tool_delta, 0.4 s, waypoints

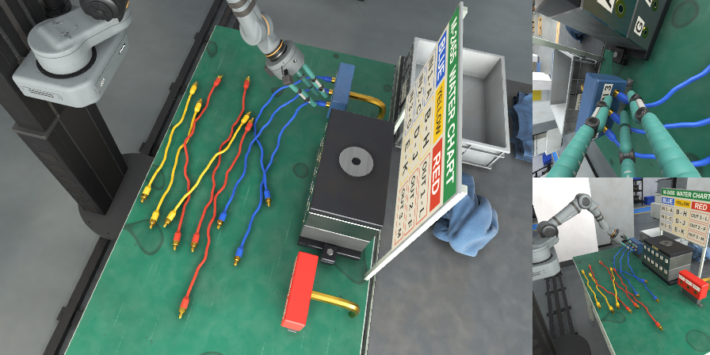R 216 961 821, 68 72 -17, -56 35 -75, 36. Base. Camera 1081, 5 88 48, 100 -6 0

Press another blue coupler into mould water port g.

R501522456503518506499 B500500500
